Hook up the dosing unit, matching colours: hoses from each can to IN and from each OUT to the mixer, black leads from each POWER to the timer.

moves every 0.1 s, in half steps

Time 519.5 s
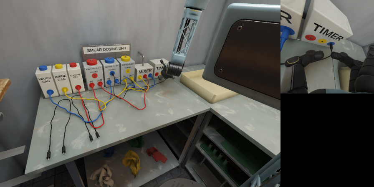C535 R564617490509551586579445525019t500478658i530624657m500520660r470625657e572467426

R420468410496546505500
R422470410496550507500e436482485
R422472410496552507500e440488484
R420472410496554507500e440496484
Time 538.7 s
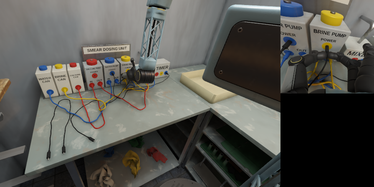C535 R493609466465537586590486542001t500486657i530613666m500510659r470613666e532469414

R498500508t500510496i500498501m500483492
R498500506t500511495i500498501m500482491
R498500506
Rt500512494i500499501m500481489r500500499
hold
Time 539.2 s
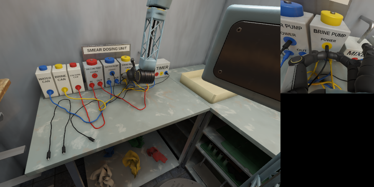C535 R493609465465536587590486542000t500486657i530611667m500510660r470613667e532469414

Ri500498501m500480488r500500499
R499500504t500509495i500501499m500485491r500503498
R501500502t500500498i500508494m500497496r500507495
Rt500493500i500514490m500507499r500510493
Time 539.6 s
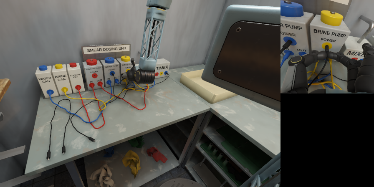C535 R494609465465536587590486542001t500486657i530614665m500510659r470616664e532469414

Rt500492501i500513490m500510500r500510492
R501498498t500491501m500511501
R501496496t500495501m500506501
R500488485t500498500i500501499m500502500
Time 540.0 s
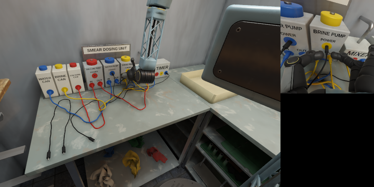C535 R494609465466536587590486542019t500478658i530624657m500520660r470624657e532469414

R501476469500502500500
R492474441498508499500m500499500
R480478419496516499500
R471488406496530499500
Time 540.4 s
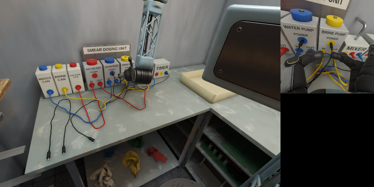C535 R491604451473538588593486534019t500478657i530625657m500520660r470625657e528465412

R467496405494542498500
R465500404492550498500
R465502406490554499500
R465502406490558499500
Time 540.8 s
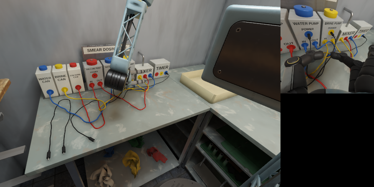C535 R485604431507544590599487499018t500478658i530625657m500519660r470625657e518468406

R462504403489562501500
R457506398489568503500
R454508395489572503500
R454510395488574505500
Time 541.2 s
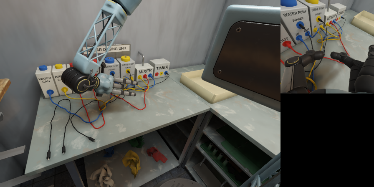C535 R476605408547551572587487452018t500478658i530625657m500519660r470625657e509479399

R455512397488574507500
R454514401490574507500
R455518405491574510500e457538456
R452522407492574512500e453516453
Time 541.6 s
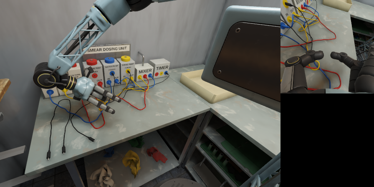C535 R467609386573559534550487414018t500478658i530625657m500519660r470625657e501491392

R449520410494574513500e472524467
R453522411494574513500e496544486
R454526416496574513500e511550499
R453528418498574514500e522548511
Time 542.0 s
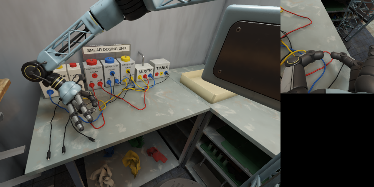C535 R457614366574566492500487401018t500478658i530625657m500519660r470625657e498499387

R457528421500572513500e525538516
R462530424502568513500e533530524
R469528441501554511500
R479528458500536508500
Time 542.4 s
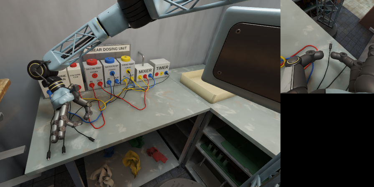C535 R449620351559572464459488409018t500478658i530625657m500519660r470625657e503506390

R488520478501520504500
R497512489499510502500
R501506498
hold
